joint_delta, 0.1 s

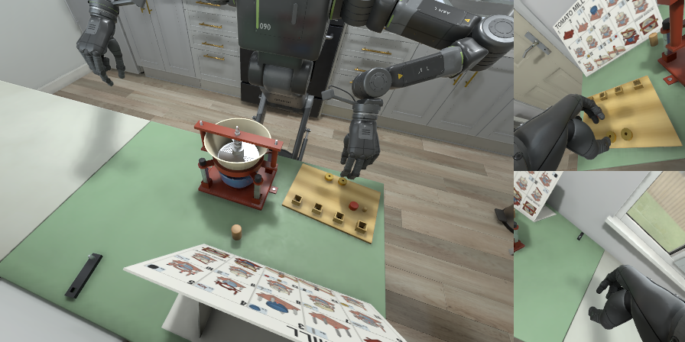R joints 97 89 -86 125 71 -67 41, 412 -373 231, 0 0 -100, 100 -1 0, 16, tips 15 25 124, 15 69 125, 7 44 74, -10 40 66, -21 39 60. L joints 68 78 -89 135 31 -70 85, 377 304 83, 0 0 -100, -97 -24 0, 33, tips 15 -23 124, 24 -71 125, 6 -71 125, -10 -40 66, -21 -39 59. Torso joints 272. Base. Camera 866 191 562, -62 -19 -76, -32 95 3

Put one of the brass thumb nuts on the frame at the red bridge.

R500500500500500500500501t500500500i500500500m500500500r500500500l500500500 L462508483478449538521502t500501500i500499500m500499500r500500500l500500500 B500500500
